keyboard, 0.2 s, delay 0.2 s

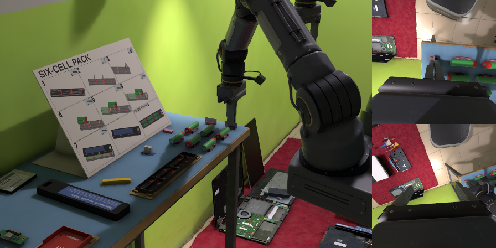R 357 392 1630, 0 100 0, -70 0 -72, 110. L 140 611 1554, 0 100 0, -48 0 -88, 2. Base. Camera 637, 0 37 93, 100 0 0

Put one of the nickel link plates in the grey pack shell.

L> r4 x2
